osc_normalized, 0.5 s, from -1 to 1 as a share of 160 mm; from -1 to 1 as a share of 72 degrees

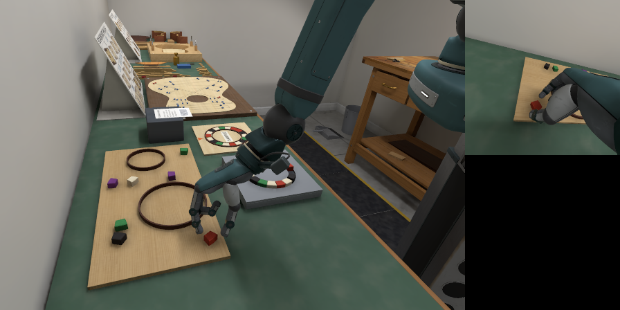R 507 409 40, -8 37 -92, 98 22 0, 19, tips 15 23 125, 15 71 126, 6 43 74. Base. Camera 376 766 429, 23 -83 -51, -95 -31 6

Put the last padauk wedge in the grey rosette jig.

[0.004, 0.000, -0.060, 0.000, 0.000, 0.000, 0.81, -0.001, 0.039, 0.000, 0.000, -0.043, 0.000, 0.000, 0.000, 0.000, 0.000, 0.000, 0.000]
